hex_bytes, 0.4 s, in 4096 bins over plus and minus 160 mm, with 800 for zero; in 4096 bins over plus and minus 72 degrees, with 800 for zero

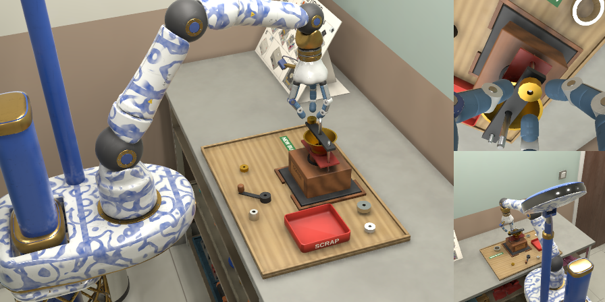R 169 908 1474, 3 99 -11, 95 0 31, 34, tips 0 -25 147, 21 13 147, -21 13 147. Base. Camera 1115, -3 57 82, 100 6 0

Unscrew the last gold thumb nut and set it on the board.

7F67FE8017F97FBD44C29800800800800800800800800800800800800
